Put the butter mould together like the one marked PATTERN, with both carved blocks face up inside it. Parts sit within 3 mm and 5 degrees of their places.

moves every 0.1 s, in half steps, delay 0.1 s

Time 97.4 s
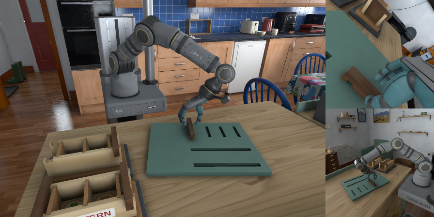C527 R528597411500600500400500501028t513519604i518560605m503561605e489518443

Rt500501500i500499500m500499500
R498508499t500506499i500497499m500498500
Rt501512497i499493498m500496499
Rt501515495i499490497m500494498
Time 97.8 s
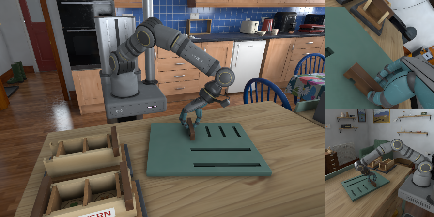C527 R528599411500600500400500501015t513526604i518553605m503554605e490519443

hold
Ri500490497m500495498
Rt501512496
R498494499
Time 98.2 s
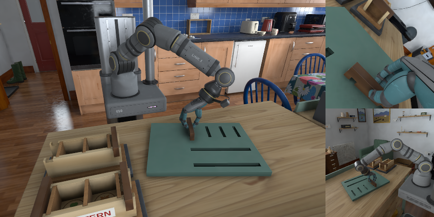C527 R528599411500600500400500501011t513528604i518552605m503553605e490519443

R498478499
R493456496e482480504
R473434487500498500500e467464506
R447420474499498502500
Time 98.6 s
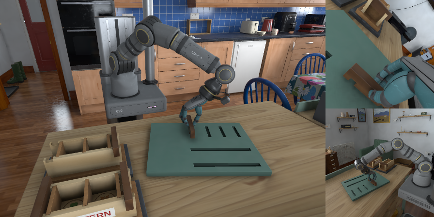C527 R527595411500600500400500501011t513528604i518551605m503552605e489518443

R414422459499494504500
R390432448500492508500
R373448440499490510500
R364460435499490512500
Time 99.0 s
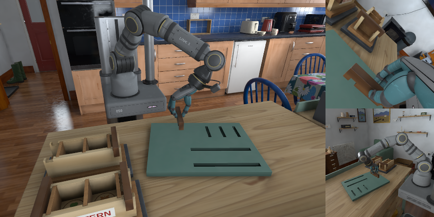C527 R510582403497600500400497497011t513528604i518551605m503552605e477507446

R362470435498488514500
R362474435498488514500e445472512
R362476435498486514500
R363476433498488514500
